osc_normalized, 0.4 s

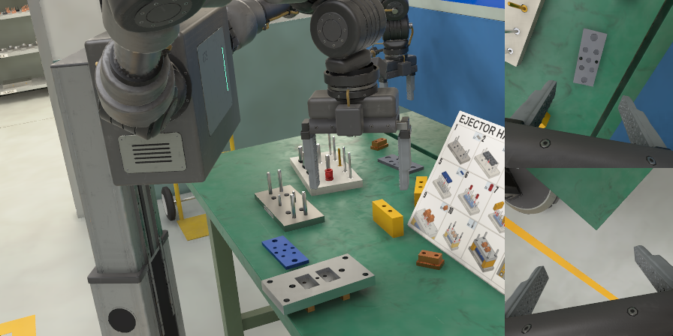R 410 -390 1221, 0 0 -100, 99 -13 0, 110. L 492 661 1027, 0 0 -100, 80 60 0, 80. Base. Camera 447 -1218 1568, -20 91 -36, 98 17 -11

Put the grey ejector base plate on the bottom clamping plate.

[0.000, 0.000, 0.000, 0.000, 0.000, 0.000, -1.00, -0.001, -0.002, -0.465, 0.000, 0.000, 0.000, -0.45, 0.000, 0.000, 0.000]
